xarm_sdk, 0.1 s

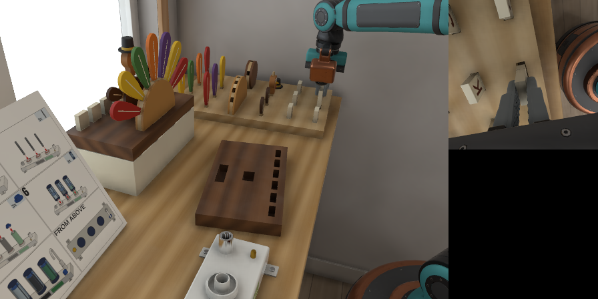R 482 -331 79, 0 0 -100, -100 -2 0, 11. Base. Camera 395 855 554, 27 -82 -51, -95 -33 3
arm.set_servo_cartesian([481.7, -331.5, 78.9, 179.7, -0.2, -88.7])
arm.set_gripper_position(85)
base.move(0.0, 0.0, 0.0)

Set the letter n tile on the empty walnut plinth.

arm.set_servo_cartesian([485.1, -305.4, 116.5, 179.6, -0.1, -88.1])
arm.set_gripper_position(0)
